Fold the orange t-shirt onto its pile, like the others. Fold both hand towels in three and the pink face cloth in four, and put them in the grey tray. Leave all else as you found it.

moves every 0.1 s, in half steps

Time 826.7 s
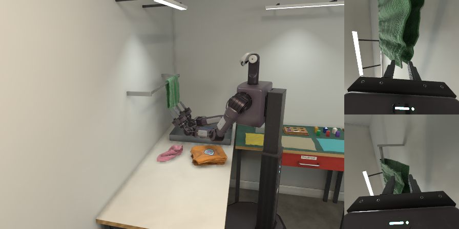C518 R508642780446417516421556524036e619663739 L494640729444419518423559524034e573668657

R502498499
hold
hold
hold
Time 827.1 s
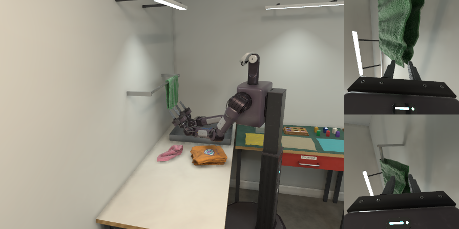C518 R508642780446417516421556524036e619663739 L494640729444419518423559524034e573668657

hold
R505496497 L502496496
L501496494
hold
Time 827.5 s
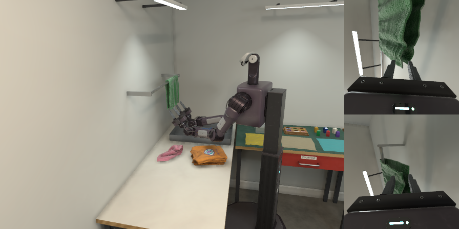C518 R508641780446417516421556524036e619663739 L494640728444419518423559524034e573668656

hold
hold
hold
hold
R501494497 L502494499
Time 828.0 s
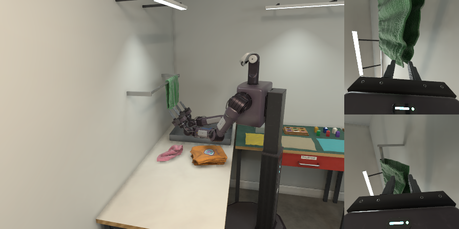C518 R508641780446417516421556524036e619663739 L494640728444419518423559524034e573668656

R499492498 L498492501501502502500
R496488498 L496488501
R497484499 L497484499
R499480498 L499480498
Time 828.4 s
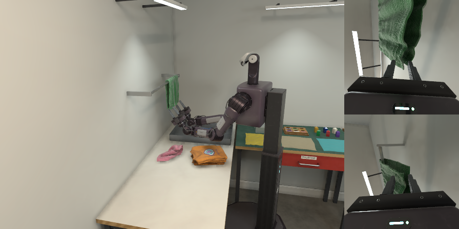C518 R507639780446417516421556524036e618663739 L493638729445419518423558525034e572667656

R501480497 L499480498
R502480499 L501480497
R502482499 L501480497
R502484499 L502484499
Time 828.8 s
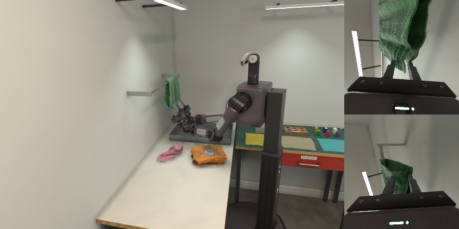C518 R506635780446417516421556524036e619663738 L492634729445419518423558525034e570668654

R502488499 L502488499
hold
L502496496
hold
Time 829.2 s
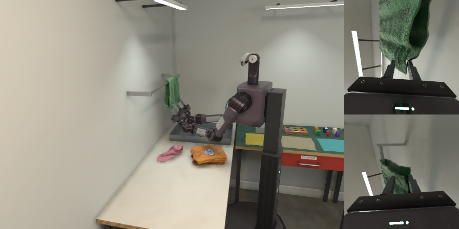C518 R506634781446417516421556524036e619663738 L492633729445419518423558525034e570668654

hold
hold
hold
hold
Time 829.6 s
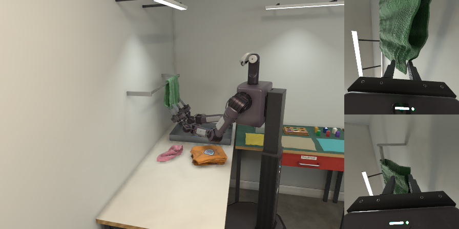C518 R506634781446417516421556524036e619663738 L492633729445419518423558525034e570668654

hold
hold
hold
hold
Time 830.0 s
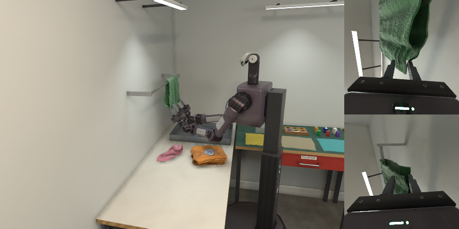C518 R506634781446417516421556524036e619663738 L492633729445419518423558525034e570668654

hold
hold
hold
hold
hold
